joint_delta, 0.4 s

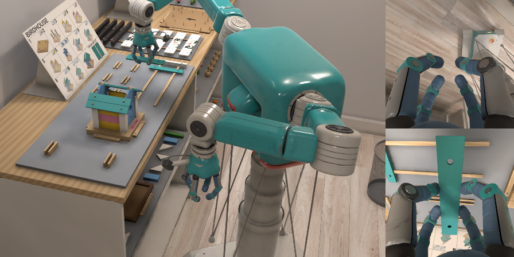R joints 100 106 -96 123 102 -89 23, 326 -460 174, -8 -13 -99, 98 19 -10, 36, tips 0 -24 123, 25 0 123, 0 25 122, -25 0 123. L joints 105 91 -91 118 -70 86 0, 387 359 216, 0 0 -100, 70 -72 0, 26, tips 0 19 123, 20 0 123, 0 -20 123, -20 0 124. Torso joints 391. Base. Camera 743 1270 1083, -28 -78 -57, -95 31 4

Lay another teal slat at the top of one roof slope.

R582263486379559436616485t500511496i486500494m500486495r514500495 L501500500499501501499501i500500500m500499501r500500500 B500500500
